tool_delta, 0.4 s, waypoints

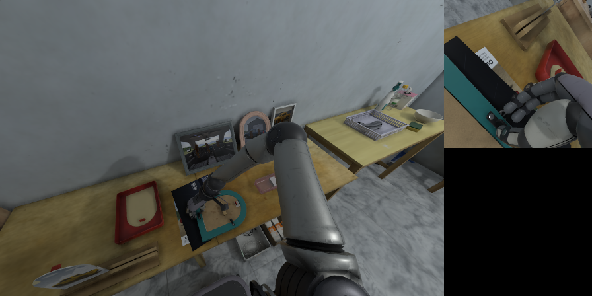R -105 643 264, 0 100 0, -93 0 -37, 14, tips 12 26 104, 20 53 105, 5 52 105, -8 34 55. Base. Head -22 44. Camera 682, 0 69 72, 100 0 0

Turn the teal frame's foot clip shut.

R501500507500500500499t500500500i500500500m500500500r500500499 B500500500 E501500
